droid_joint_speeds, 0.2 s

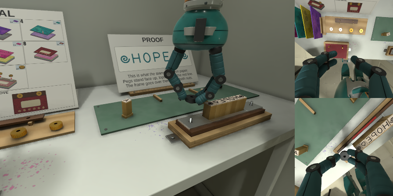R joints 130 81 -116 128 -82 63 18, 399 -236 884, 1 0 -100, -67 -74 0, 16, tips 0 -17 145, 12 16 146, -12 16 146. L joints 116 64 -62 109 -70 103 -15, 436 137 1057, 0 0 -100, 0 -100 0, 34, tips 0 26 145, 12 -25 146, -12 -25 146. Torso joints 420. Base. Camera 185 -39 989, 84 -39 -38, -42 -91 0

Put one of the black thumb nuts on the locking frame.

[-0.12, -0.11, -0.05, 0.18, -0.28, -0.16, 0.58, 0.99, 0.000, 0.000, 0.000, 0.000, 0.000, 0.000, 0.000, 0.000, 0.000, 0.00, 0.00, 0.00, 0.00, 0.00, 0.00, 0.00, 0.73, 0.000, 0.000, 0.000, 0.000, 0.000, 0.000, 0.000, 0.000, 0.000, 0.001, 0.000, 0.000, 0.00]
